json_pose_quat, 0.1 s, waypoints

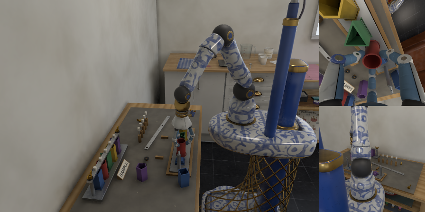R 364 260 980, 2 0 -100, -50 87 -1, 37, tips 0 -26 146, 23 14 145, -23 14 146. Base. Camera 271 1263 1681, 17 -88 -45, -98 -17 -4
{"arm": {"position": [0.364, 0.260, 0.980], "rotation": [0.010, -0.258, 0.966, -0.002], "gripper": 0.037, "thumb": [0.000, -0.026, 0.146], "index": [0.023, 0.014, 0.145], "middle": [-0.023, 0.014, 0.146]}, "base": [0.000, 0.000, 0.000]}

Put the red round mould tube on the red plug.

{"arm": {"rotation": [0.001, -0.262, 0.965, -0.001], "gripper": 0.029, "index": [0.023, 0.014, 0.146], "middle": [-0.024, 0.014, 0.146]}, "base": [0.000, -0.001, 0.001]}
